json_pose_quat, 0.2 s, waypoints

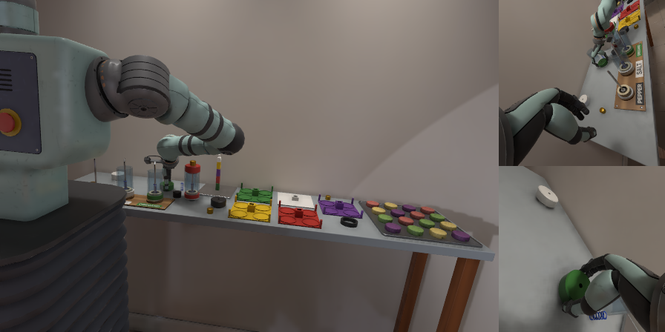R 515 -98 872, 0 -1 -100, 94 34 0, 50, tips 13 9 105, 20 72 106, 5 71 105. L 369 257 1047, 0 0 -100, -77 64 0, 23, tips 13 -22 105, 20 -57 106, 5 -57 106. Base. Camera -522 -515 1244, 97 9 -24, 11 -99 8
{"right": {"position": [0.515, -0.098, 0.872], "rotation": [0.002, 0.574, 0.819, -0.002], "gripper": 0.050, "thumb": [0.013, 0.009, 0.105], "index": [0.020, 0.072, 0.106], "middle": [0.005, 0.071, 0.105]}, "left": {"position": [0.369, 0.257, 1.047], "rotation": [0.001, 0.425, -0.905, -0.001], "gripper": 0.023, "thumb": [0.013, -0.022, 0.105], "index": [0.020, -0.057, 0.106], "middle": [0.005, -0.057, 0.106]}, "base": [0.000, 0.000, 0.000]}

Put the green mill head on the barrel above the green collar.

{"right": {"position": [0.515, -0.098, 0.873], "gripper": 0.035, "thumb": [0.013, 0.017, 0.104], "index": [0.020, 0.068, 0.106], "middle": [0.005, 0.066, 0.104]}, "left": {"index": [0.020, -0.058, 0.106]}}
